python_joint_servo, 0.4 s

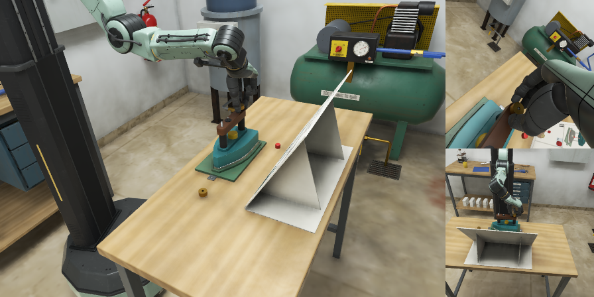R joints 17 32 64 37 -99 -94, 644 -48 981, 1 0 -100, 15 99 0, 21, tips 20 35 149, 31 74 150, 8 76 150, -13 48 78. Torso joints 828. Base. Camera 810 -1003 1433, -20 82 -54, 98 20 -7
arm.servo_j([0.296, 0.551, 1.114, 0.646, -1.724, -1.633])
arm.gripper.move(0.021)
arm.move_thumb(0.020, 0.035, 0.149)
arm.move_index(0.031, 0.074, 0.150)
arm.move_middle(0.008, 0.076, 0.150)
arm.move_ring(-0.013, 0.048, 0.078)
torso.move(0.828)
base.move(0.000, 0.000, 0.000)

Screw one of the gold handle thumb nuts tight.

arm.servo_j([0.283, 0.613, 1.010, 0.627, -1.785, -1.776])
arm.gripper.move(0.001)
arm.move_thumb(0.022, 0.056, 0.142)
arm.move_index(0.029, 0.062, 0.147)
arm.move_middle(0.008, 0.065, 0.146)
arm.move_ring(-0.013, 0.048, 0.076)
